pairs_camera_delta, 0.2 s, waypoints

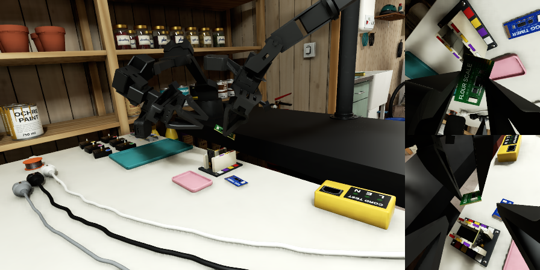R -5 -31 562, 88 47 0, -22 41 -89, 52. L 55 -15 556, -42 78 47, -22 41 -88, 27. Camera 248, -9 -96 -26

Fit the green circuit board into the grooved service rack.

R: position x=+15 y=+9 z=+1 rotation rx=+0.2 ry=-0.1 rz=+0.0 grip=-6 | L: grip=-3
